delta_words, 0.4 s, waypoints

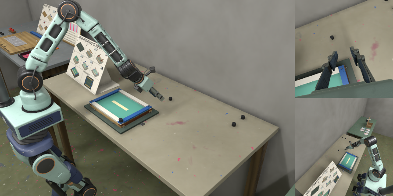R 26 767 1274, 50 78 38, 60 0 -80, 47. Base. Camera 879, -2 52 85, 100 4 0

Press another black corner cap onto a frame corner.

R right 73 down 4 away 49 cw 10 tipright 1 B500500500
